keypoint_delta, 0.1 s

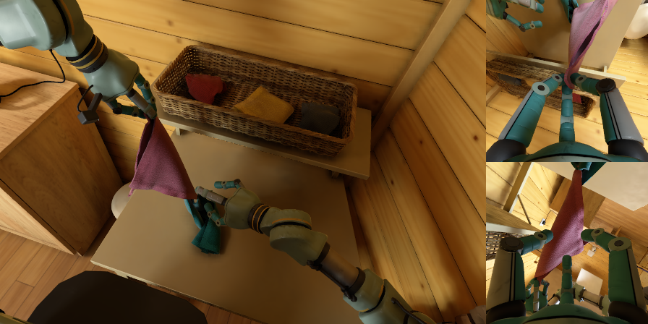R -38 608 369, -71 41 57, -62 3 -79, 50, tips 0 -33 146, 29 16 147, -28 16 147. L -167 418 453, 39 90 21, -88 43 -19, 0, tips 0 14 147, 6 -1 149, -4 -2 149. Base. Camera 874, 6 79 61, 100 -7 0

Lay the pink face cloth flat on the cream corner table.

R500484499503501504497501496t500500500i500500501m500500500 L500482498489507497521489506t500482491i473513480m525514480 B500500500
